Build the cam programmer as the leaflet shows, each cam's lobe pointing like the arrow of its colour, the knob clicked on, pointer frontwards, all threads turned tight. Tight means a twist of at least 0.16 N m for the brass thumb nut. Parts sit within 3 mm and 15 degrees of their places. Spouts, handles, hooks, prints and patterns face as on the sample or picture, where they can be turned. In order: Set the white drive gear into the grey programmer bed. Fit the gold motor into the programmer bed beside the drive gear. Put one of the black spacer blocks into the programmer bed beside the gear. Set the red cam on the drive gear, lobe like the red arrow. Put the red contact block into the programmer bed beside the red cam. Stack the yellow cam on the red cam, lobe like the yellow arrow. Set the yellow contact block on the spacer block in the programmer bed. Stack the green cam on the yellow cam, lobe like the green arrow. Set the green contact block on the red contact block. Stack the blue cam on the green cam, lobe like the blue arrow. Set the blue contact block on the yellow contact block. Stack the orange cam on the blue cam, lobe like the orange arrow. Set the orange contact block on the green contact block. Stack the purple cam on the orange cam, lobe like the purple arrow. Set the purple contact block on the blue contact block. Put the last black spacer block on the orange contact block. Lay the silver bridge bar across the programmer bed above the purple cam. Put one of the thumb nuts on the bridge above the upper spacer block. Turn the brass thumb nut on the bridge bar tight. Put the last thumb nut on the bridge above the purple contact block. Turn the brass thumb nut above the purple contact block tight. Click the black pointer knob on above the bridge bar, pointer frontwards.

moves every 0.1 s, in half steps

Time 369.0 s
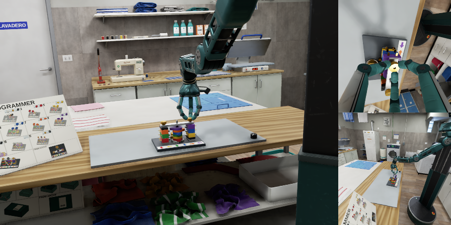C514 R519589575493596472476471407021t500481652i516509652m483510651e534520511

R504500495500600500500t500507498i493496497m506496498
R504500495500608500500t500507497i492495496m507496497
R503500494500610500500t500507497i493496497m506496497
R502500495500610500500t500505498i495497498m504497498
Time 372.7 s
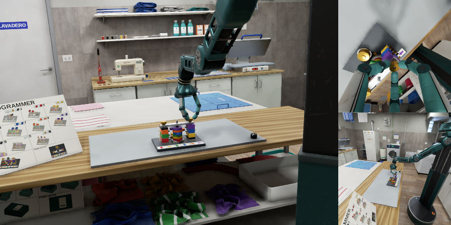C514 R518589575513596475542472414024t500480653i517510652m482510652e534520511

R499498498500490500500t500498500i502501500m498501500
R499498498500476500500t500498500i503502500m497501500
R499498498498456501500t500495499i504502500m496502500
R499500498498426501500t500496499i504502500
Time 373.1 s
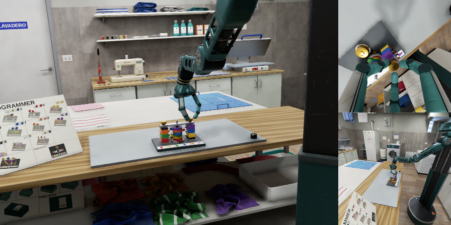C514 R518589574517596477558471424030t500476653i519511652m480512652e534520510

R497498499500402500500
R496498497500394500500
R498500497500392500500
R500500496500390500500t500501500
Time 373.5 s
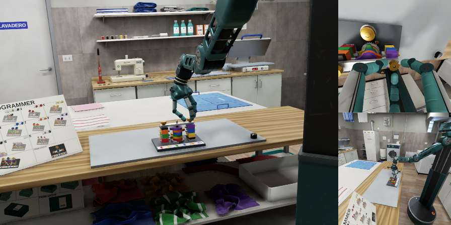C514 R518589574529596496595471486035t500474652i522513652m478513652e534520511

R502500495500390500500
R503500496500390500500
R503500498500390500500
R503500498499392498500
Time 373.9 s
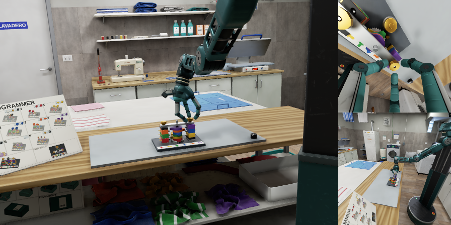C514 R519589574522596519573471562035t500474652i522513652m478513652e534521510

R503500498499392498500
R502498499499390498500
R503498501500390500500
R503500501500390500500
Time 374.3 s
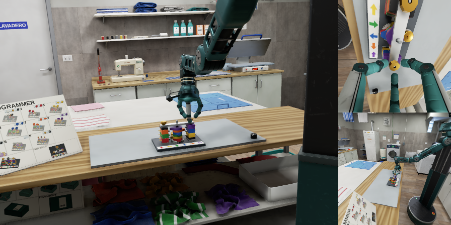C514 R519589574501596529504471596035t500474652i522513652m478513652e534521510

R503500501499392498500
R503500501499392498500
R501500502499390498500
R501500502499390498500
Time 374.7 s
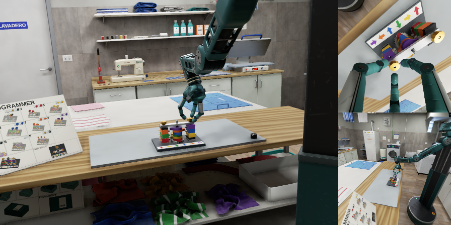C514 R519589574480596520432471567035t500474652i522513652m478513652e534520511

R500500504500390500500
R499500503500392500500
R499500503499390498500
R499500503499390498500
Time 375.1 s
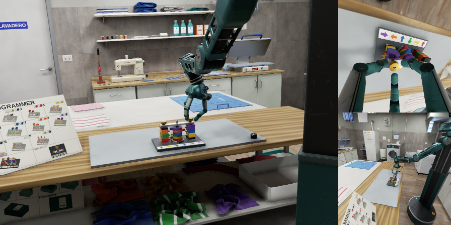C514 R519589575471596498404471495035t500474652i522513652m478513652e534520511

R497500504500390500500
R497500502500392500500
R497500502502392499500
R497500502500390500500
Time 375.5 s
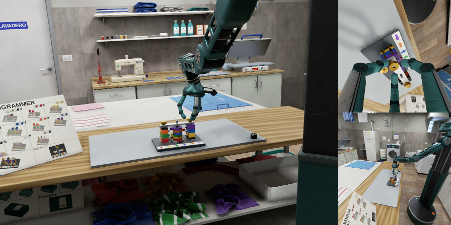C514 R519589575482596478440471426035t500474652i522513652m478513652e534520511

R497500499500394500500t500503500i497498500m502499500
R498500501500412500500t500504500i496498500m503498500
R498504501500434500500t500504500i496498500
R498502501501466502500t500504500i497498500m503498500
